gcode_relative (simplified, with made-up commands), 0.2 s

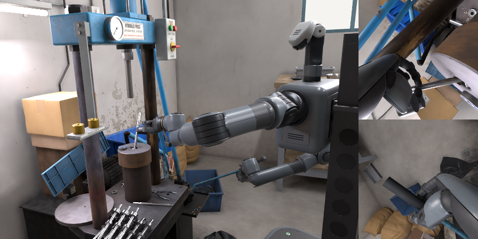R 431 -154 513, 79 -61 0, -12 -16 -98, 18, tips 17 30 123, 25 64 124, 6 64 124, -14 64 121. L 665 373 818, 78 63 -7, -58 76 29, 0, tips 17 -34 108, 25 -53 109, 6 -45 63, -14 -43 56. Base. Camera -315 1150 1168, 66 -71 -24, -74 -67 -4

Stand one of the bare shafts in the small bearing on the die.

T1 G91 G1 X0.0 Y0.0 Z0.0 A0.0 B0.0 C0.0 S17.9
T2 G91 G1 X2.5 Y1.7 Z-0.3 A-1.6 B2.7 C-0.4 S0.0
